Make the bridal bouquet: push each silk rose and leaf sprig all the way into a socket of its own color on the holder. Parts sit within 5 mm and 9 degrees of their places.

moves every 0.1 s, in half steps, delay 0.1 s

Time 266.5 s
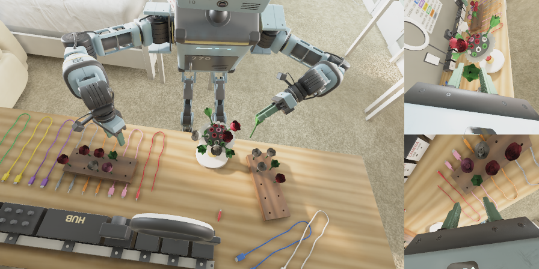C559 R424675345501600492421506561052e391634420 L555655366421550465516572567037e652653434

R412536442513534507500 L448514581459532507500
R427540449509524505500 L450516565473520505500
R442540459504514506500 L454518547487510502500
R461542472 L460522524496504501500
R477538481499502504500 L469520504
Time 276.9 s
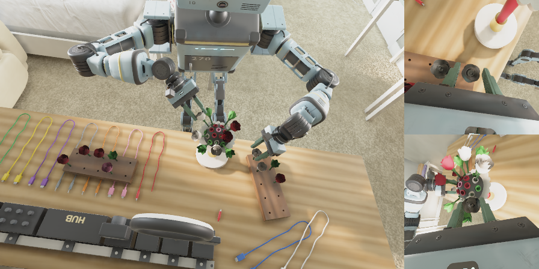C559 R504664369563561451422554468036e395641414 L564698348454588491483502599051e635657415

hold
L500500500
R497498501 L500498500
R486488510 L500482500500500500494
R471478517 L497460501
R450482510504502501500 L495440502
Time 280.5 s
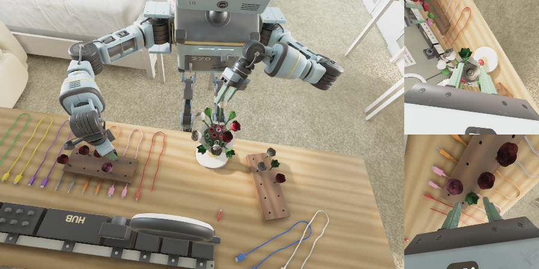C559 R418690341501600506437495577051e397639412 L523660383457580458573558537037e622636405

L499508491
L501508492
L501506492
L499506491
L499506491
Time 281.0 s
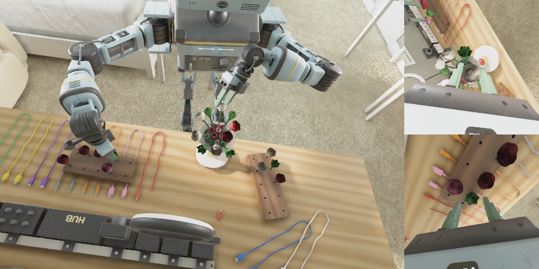C559 R418690341501600506437495577051e397639412 L523662381457580458573558536037e622637405

L499508491
L499508491
L498508493497500501500
L498508493
L499508491
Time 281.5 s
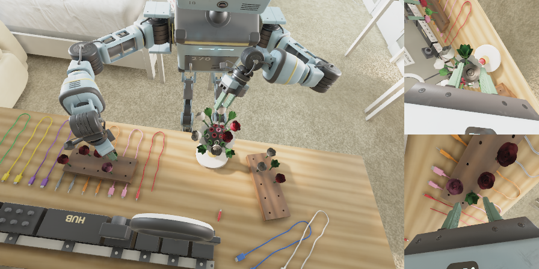C559 R418690341501600506437495577051e397639412 L523664378457580457573559536037e622639404

L500500500
hold
hold
hold
hold
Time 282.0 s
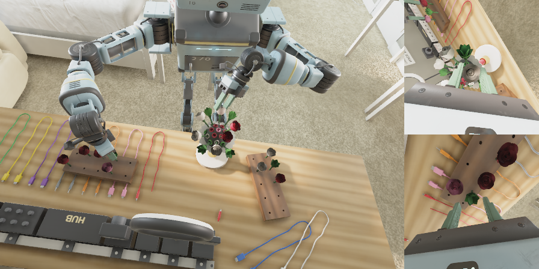C559 R418690341501600506437495577051e397639412 L523664378457579457573559536037e622639404

hold
R501518503 L501498498
R501534503
R501540504
R501534503 L500500500
R499524502 L500500500500500500500
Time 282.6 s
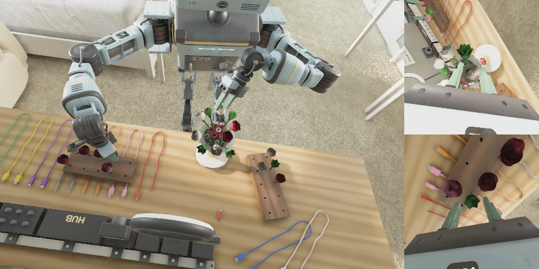C559 R418695342500600506437495577051e397641412 L523664378457579457573559536037e622639404

R500514500500500500481 L500500500500500500515
hold
hold
hold
R500496500 L499498502
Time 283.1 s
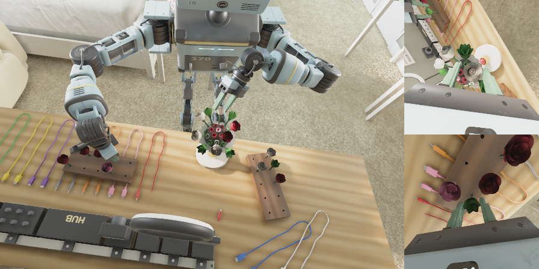C559 R418699342500600506437495577037e396643413 L523664378457579457573559536052e622639404

R501480498498500499494 L502488518
R501458498 L508474532
R504434499500500500500 L528466535503500497500
R513418500 L551470524508498494500
R535410508499496491500 L577488493518496491500
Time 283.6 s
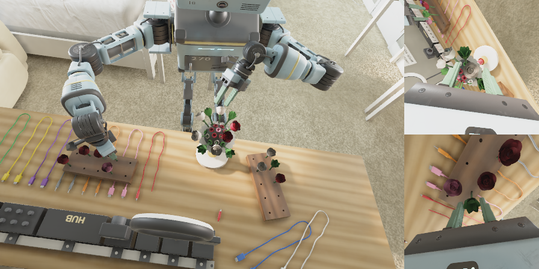C559 R418690342501600506437496577037e397639413 L525659383458580458573558536052e624636406

R555410517496492482500 L594510463524496485500
R572424525492484468500 L596524444527494484500
R581442528491478454500e479496524 L592532437527494482500
R587458530488478449500 L589536434527492482500
R593466532484478448500 L587540433527492482500
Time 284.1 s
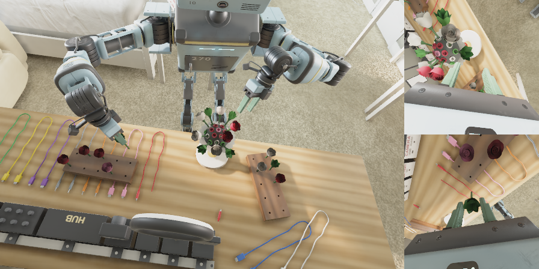C559 R434669346523597501430515570037e395634415 L549662374470592475577539550052e634638413

R594474533481478447500 L587546433526492480500e492504493
R596478534478480448500 L584548434524492479500e487502489
R596484534477482450500 L575550437524494481500e477504481
R597488532475482449500 L566554445521494482500
R598490530473484450500 L554556453513494486500
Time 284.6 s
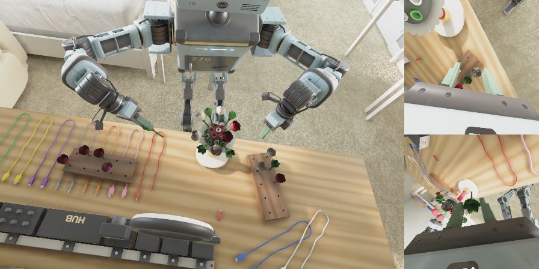C559 R459662355564576493436559549037e387641423 L572674357487599498578512561052e632640411

R596496529474488453500 L540554465508496490500
R586500526480492466500 L524550479505498493500
R574506519488496479500 L512542489
R560510510e509504486 L504524495
R543512504 L501508498
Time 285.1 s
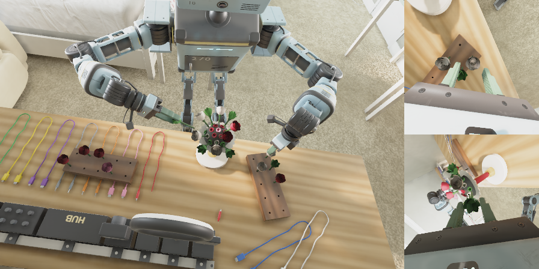C559 R483661362587548488457585529037e386650425 L581688349494600506577500564052e628644408

R523506502
R508504501 L500500500
hold
hold
hold
R501502496
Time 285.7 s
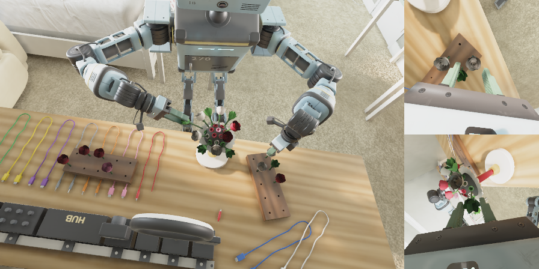C559 R489663362587547488458586529037e388649423 L581689349495600506577500564052e628645408

R501504490500502500500
R504506489
R505506493
R508506496
R510506497
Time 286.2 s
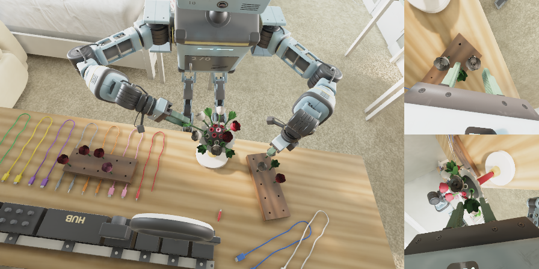C559 R490664360587547487458586529037e389650422 L581689348495600506577500564052e628645408

R509506499
R509506499498500499500
R511506500
R511506500
R509506499
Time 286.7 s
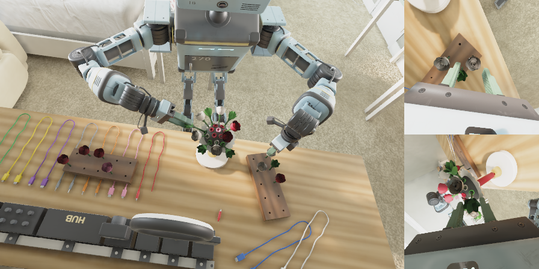C559 R493665360587547487458586528037e390651420 L581689349495600506577500564052e628645408

R510506497
R510506497
R509504499501500498500
R509504499
R511506500
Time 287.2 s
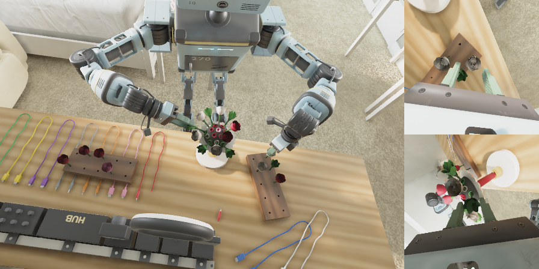C559 R496667360588546487459586529037e391651419 L581689348495600506577500564052e628645408

R511506498
R510506497
R509504499
R500500500
hold
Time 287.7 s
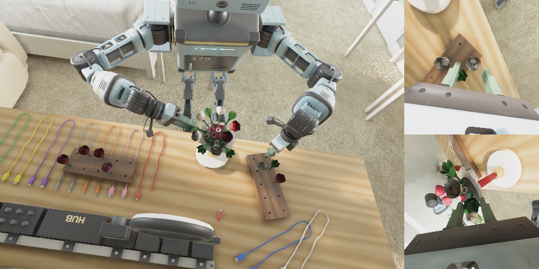C559 R497668359588546487459586529037e392652417 L581689349495600506577500564052e628645408

hold
hold
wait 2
L500520506
L500540511
L501544509502500501500
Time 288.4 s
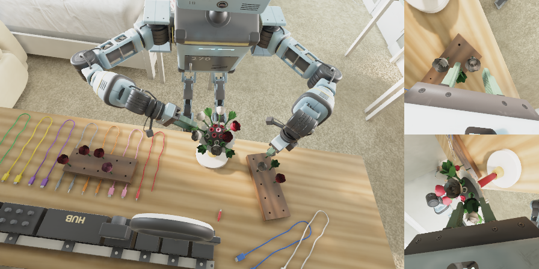C559 R497668359588546487459586529037e392652417 L581692349495600506577500564052e629646409

L501536504
L499524502
R500500500500500500517 L500514500500500500480
hold
hold
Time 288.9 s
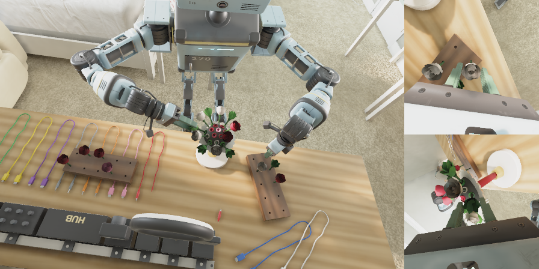C559 R497668359588546487459586529045e392652417 L582699350494600507577500564036e630650409

hold
R497498501 L500498500
R480490503 L500482500500500500495
R458480504 L501460498
R432486502496498505500 L501440498
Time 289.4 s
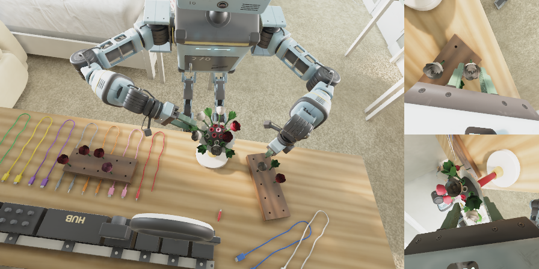C559 R494666360588546487459586529054e391652418 L582696350494600507577500564036e630649409

R413498495492494512497 L498426499e495464496
R394508488484486526500 L492414504495498507500e505458504
R383514484479480541500 L484408509493494514500
R377516482475474546500 L475416517490490528500
R373520481477470549500 L467430520486486540500
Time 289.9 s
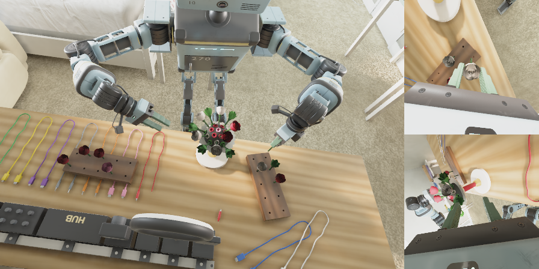C559 R467667358577563489438577512051e385648427 L579674351487599502575509566036e631640410

R371524480478466550500 L462442525484484545500
R371526480483464549500e505480491 L455448531483486547500
R371528480485462550500e506478489 L450456533485486548500
R371526480487460550500 L445462536485486548500e543522547
R369528480491458550500 L441468536487486550500
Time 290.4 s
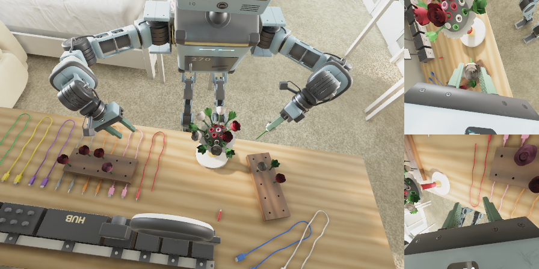C559 R432674353545589496413542475051e385644426 L568660359449584484553546571036e642644420

R372528478494456547500 L439472536487488549500
R378538480499458544500 L438490531493492538500
R386534481499462540500 L439496523496496524500
R402536485500472532500 L449508512498498512500
R422536486502482520500 L463514502
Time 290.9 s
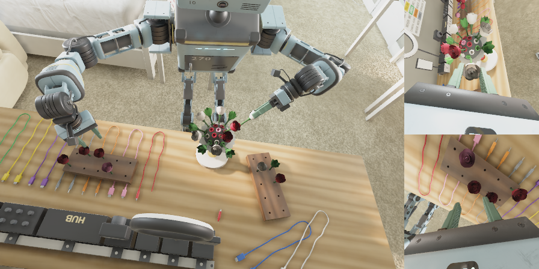C559 R400682349508600503419509442051e388641422 L552655367426562472528565570036e648650428

R446538490500492511500 L482510498
R467534493 L494504498
R482522498
L500500500
L500500500
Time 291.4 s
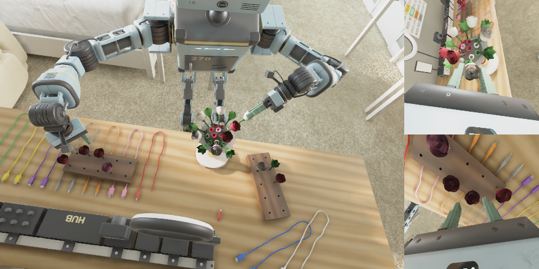C559 R389690347502600504422504437051e389643421 L548657367426561472527566570036e646652426

hold
hold
L496502501
L492506499
L490508499
L492508499
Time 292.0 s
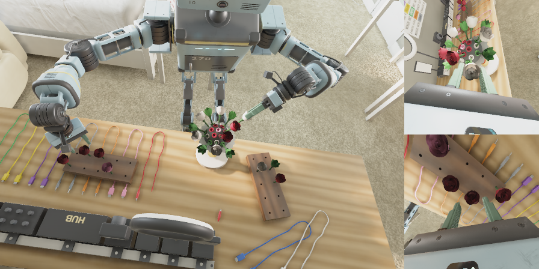C559 R389690347502600504422504437051e389643422 L547658366426561472527566570036e646652425

L492508497500502500500e496496494
L492506497
L491506497499500502500
L491506497
L492508497
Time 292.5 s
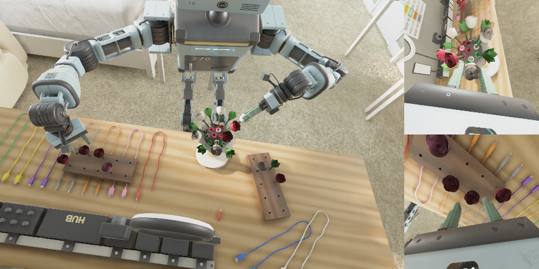C559 R389690347502600504422504437051e389643421 L544660366426561472527566570036e645652424

L493508495
L492508497
L492508497
L492506497
L492506497
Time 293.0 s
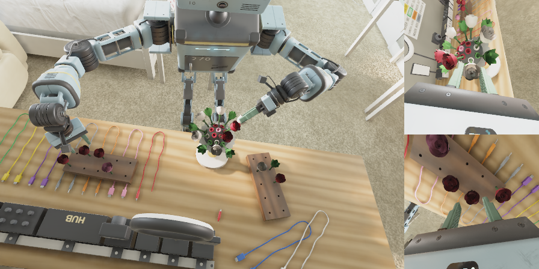C559 R389690347502600504422504437051e389643421 L542662365425560472527566570036e644653422

L491508497499500502500
L491508497
L492506497
L493506495
L500500500
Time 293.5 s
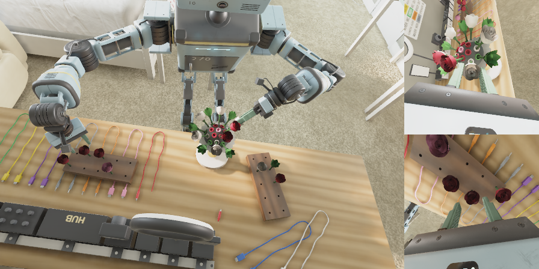C559 R389689347502600504422504437051e389643421 L540663364425560472527566570036e643654421

hold
hold
hold
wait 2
R498518499501500498500
R497536501
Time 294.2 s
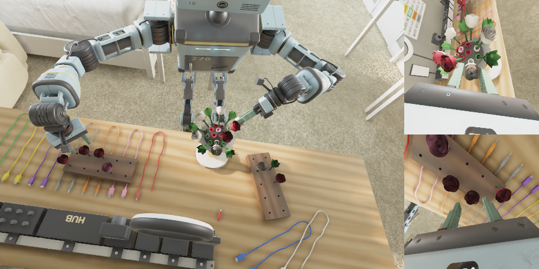C559 R389690347502600504422504437051e389643421 L540663364425560472527566570036e643654421

R499542502501500498500
R500534500
R500524500
R502514501500500500481 L500500500500500500516
hold
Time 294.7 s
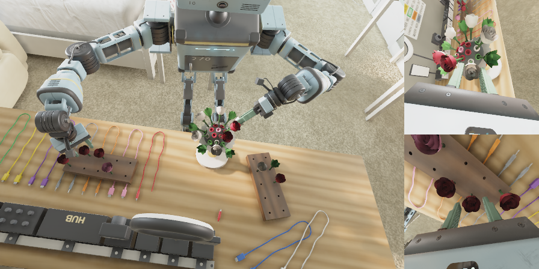C559 R389699347503600505422505437051e388647422 L540663364425560472527566570037e643654421

hold
hold
R498496499 L504498501
R498478499500500500495 L517488506
R501456498 L533478507501500498500
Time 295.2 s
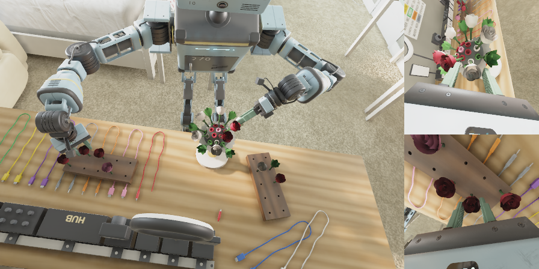C559 R389698347503600505422505437036e388647422 L541663364425560472527566570052e643654421

R503432497 L555486494507498492500
R509418499 L571504472516496484500
R527406501 L578524453524494473500
R546400501501498496500 L580540441532492464500
R568404505499496491500 L579550437534490459500e461466455
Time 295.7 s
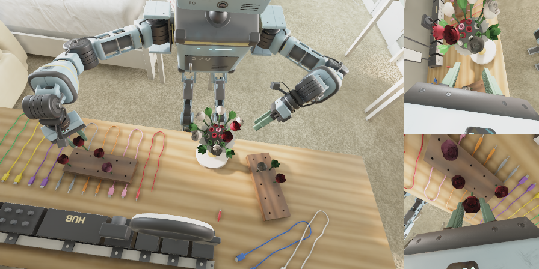C559 R393677347503600504422505437036e390640420 L558664358436574479533551579052e645651423

R583414510498494489500e511466493 L577556436534488457500
R595424512496492486500e509458499 L573556437530488456500
R604432513497490484500 L567558441527488459500
R609442515497490484500e513468492 L558560450521490465500
R616446515495492483500e513472492 L544554460514492471500
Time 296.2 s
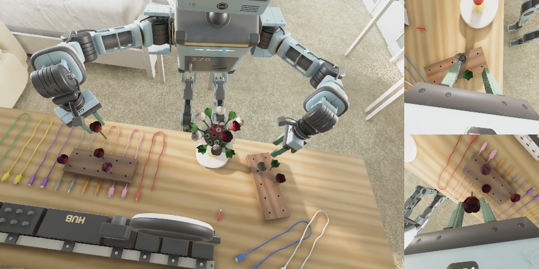C559 R417656350514599502428512432036e393631418 L578679342469595499537513592052e631644410

R617454516496492482500e517480487 L528552474508494482500
R619462516496492482500e518490485 L514546484
R622464515493492483500e521488482 L507526492
R622468515493492483500
R622476515495492483500 L500502500
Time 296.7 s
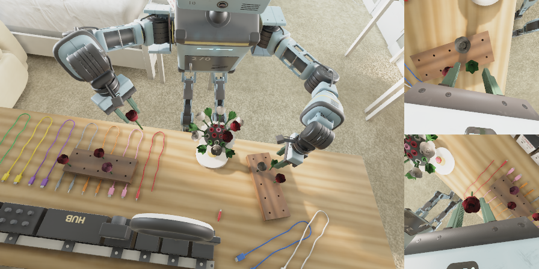C559 R450644354529596498436518426036e398625415 L583689337479598504535504594052e624645406

R622480515493492483500
R624486514493492483500
R623492513493492485500e540496470
R616500513494492487500e543502468
R606508512495494490500
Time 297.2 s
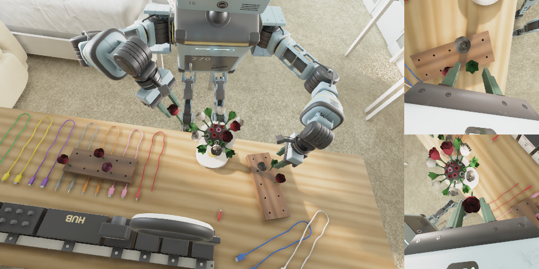C559 R483640357542591495444522420036e407624407 L583689337479598503535504594052e625645406

R589520506496498492500
R571528504498498495500
R548532502
R532532500
R515520499
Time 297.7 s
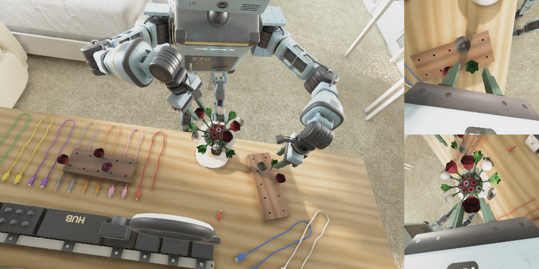C559 R503646358546588494447522418036e417626400 L583689337479598503535504594052e625645406

hold
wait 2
R502504501
R504508501501500498500
R504512501
R504512499501500498500
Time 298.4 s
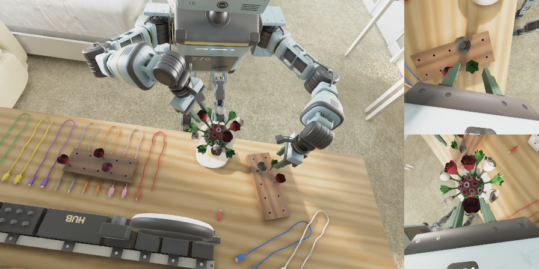C559 R504649358547588494447523418036e418628399 L583689337479598503535504594052e625645406

R504510499
R504510499
R504510499
R506510500
R506510500
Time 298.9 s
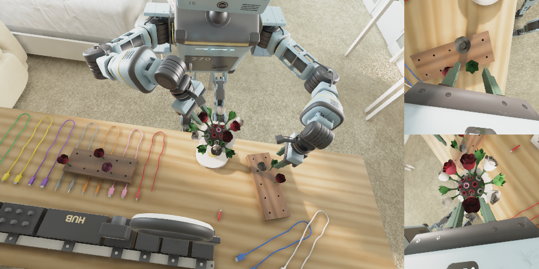C559 R505652358547588495447523418036e418630399 L583689337479598503535504594052e625645406

R504510499501500498500
R504510499
R504510499
R504510499
R504510499
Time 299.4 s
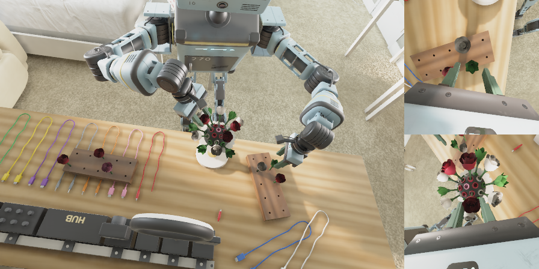C559 R507655358548587495448524418036e418631398 L583689337479598503535504594052e625645406

R504510499
R504510499
R506510500
R506510500499500497500
R500500500500500500500
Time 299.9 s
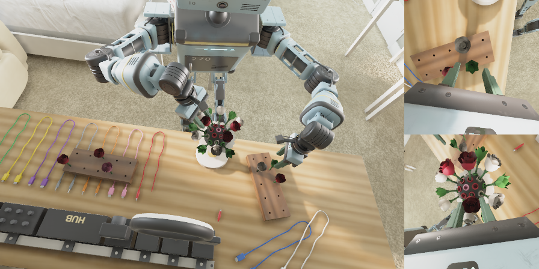C559 R508657358548587495448524418036e418632398 L583689337479598503535504594052e625645406

hold
hold
hold
hold
hold
L501518503499500502500
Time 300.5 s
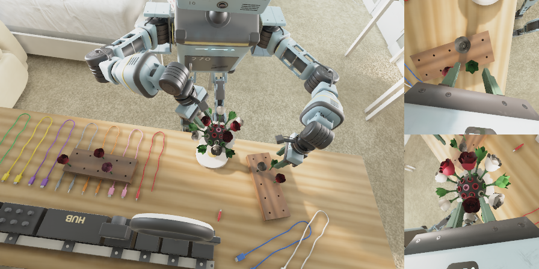C559 R508657358548587494448524418036e418632398 L583689337479598503535504594052e625645406

L501536504
L501542504
L497534501
L498524499
R500500500500500500515 L500514500500500500480
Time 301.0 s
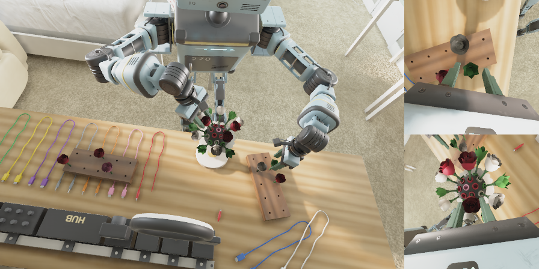C559 R508657358548587495448524418036e418632398 L583697338478598503535505594052e626650407

L500506500
hold
hold
R498496499 L500496500
R489480500 L502480501500500500495
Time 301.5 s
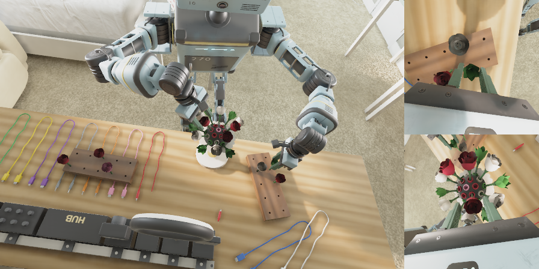C559 R508657358548587495448524418051e418632398 L583698337478598503535505594036e626650407

R474466502 L502458501
R448472497497498501500 L501436503
R422490492496494505500 L499422504501500503500e501460503
R399506486492488510500 L492412510502504513500
R386516481488484517500 L485412514504508525500
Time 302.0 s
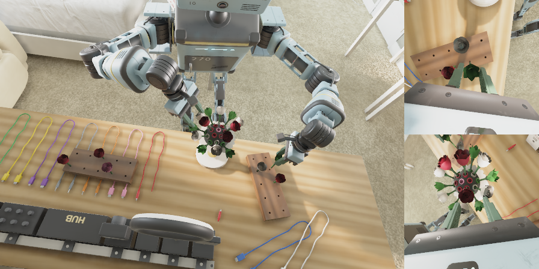C559 R497652357547588494449522417051e412631401 L583686338477597503534505594036e626644406

R382522480486478523500 L478426515506512538500
R380524479485474524500e460502530 L473442516506514549500
R380528479486472527500e461500533 L468454519505514553500
R380528479486472527500 L463458521505514553500
R380528479488472528500 L456464523505512553500
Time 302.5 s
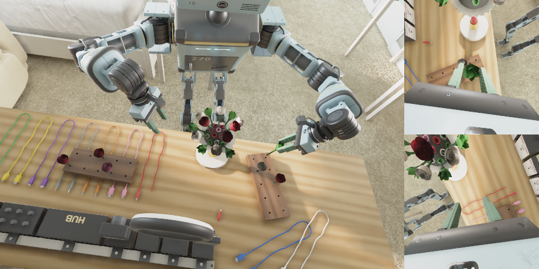C559 R465657352531595491466502406051e400633410 L577666342445583511541516590036e628643408

R380528479490472528500 L452468523502512554500
R380532479492472529500 L449478525500512555500e511548512
R380532479492472529500 L449484525500508553500e510552514
R382530480494472530500 L445492523501506545500e502554511
R382532480495472528500 L441500522500504536500e497550508
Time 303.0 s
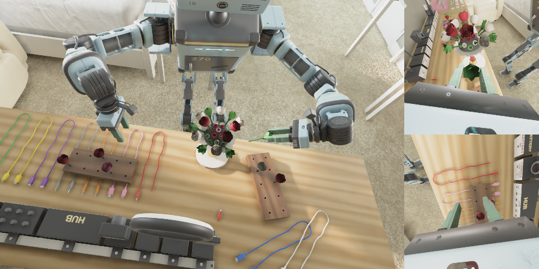C559 R432665347509599488493488401051e392635418 L564659349413546519538534586036e630655410

R383534478496472528500 L447506518499502521500
R383536478498472529500 L460510511
R385536479500470530500 L479508505
R385538479500472530500
R391538479502476526500
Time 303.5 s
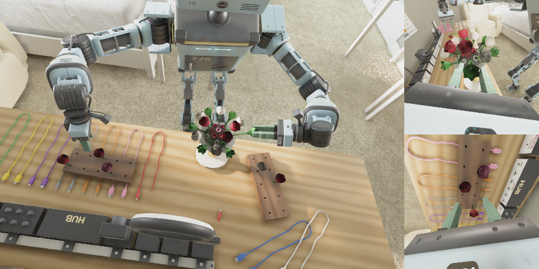C559 R400675342487598485524489403051e388638423 L552660353407531521533540585036e629663411

R401538480501480522500
R417536484501486515500
R431536486501492509500e501502498 L500500500
R451536489499496504500e501504498
R469532491 L500500500
